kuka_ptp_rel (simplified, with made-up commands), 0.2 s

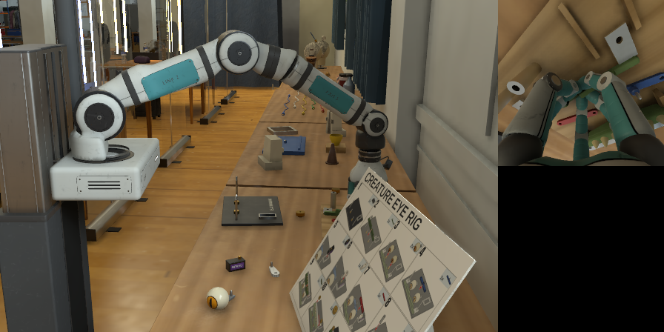R joints -11 61 62 0 57 110, 739 128 21, 0 0 -100, -17 -99 0, 9, tips 0 -9 142, 11 -8 144, 7 12 145, -7 12 145, -11 -8 144. Torso joints 656. Base. Camera 401 -1312 551, 1 96 -26, 100 -1 0

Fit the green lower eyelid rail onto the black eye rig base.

PTP_REL {A1 -0.01, A2 -0.19, A3 -0.01, A4 0.00, A5 0.20, A6 0.01}
GRIP(12.3)
SET_thumb({thumb_x 0.0, thumb_y 1.2, thumb_z -1.2})
SET_index({index_x -2.0, index_y 1.3, index_z -2.3})
SET_middle({middle_x -1.2, middle_y -2.0, middle_z -2.5})
SET_ring({ring_x 1.3, ring_y -2.0, ring_z -2.5})
SET_little({little_x 2.4, little_y 1.9, little_z -4.1})
